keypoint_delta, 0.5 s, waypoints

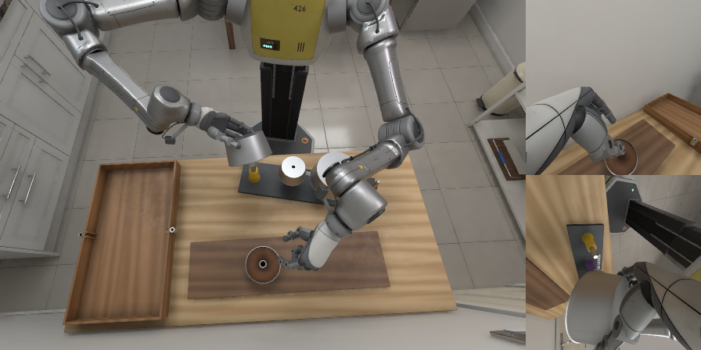R -67 631 361, 84 17 -52, 24 74 62, 104, tips 9 -10 132, 25 122 130, 7 119 133, -11 116 130. L 48 655 64, -60 79 10, 25 7 97, 22, tips 14 -24 134, 17 -77 136, 7 -47 80, -10 -43 71. Base. Camera 937, -1 92 38, 100 1 0

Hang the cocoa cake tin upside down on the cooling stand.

R522501483481656508471542576t493525501i499475506m500482502r500487503 L504609431508492534493495530t500500500i500500500m500500500r500500499 B500500500
